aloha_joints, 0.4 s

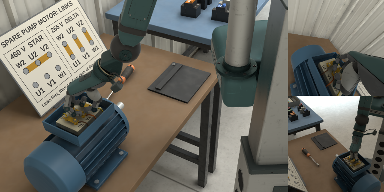R joints -93 44 115 -22 9, 12 559 202, -10 11 -99, 8 99 10, 0, tips 10 37 105, 26 53 108, 6 43 72. Torso joints 774. Base. Camera -720 336 868, 77 5 -64, 1 -100 -6
[-1.620, 0.774, 2.008, -0.391, 0.164, 0.00, 0.010, 0.037, 0.105, 0.026, 0.053, 0.108, 0.006, 0.043, 0.072, 0.774, 0.000, 0.000, 0.000]

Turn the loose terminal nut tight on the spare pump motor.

[-1.621, 0.775, 2.007, -0.391, 0.165, 0.00, 0.014, 0.041, 0.104, 0.022, 0.050, 0.106, 0.006, 0.043, 0.071, 0.774, 0.000, 0.000, 0.000]
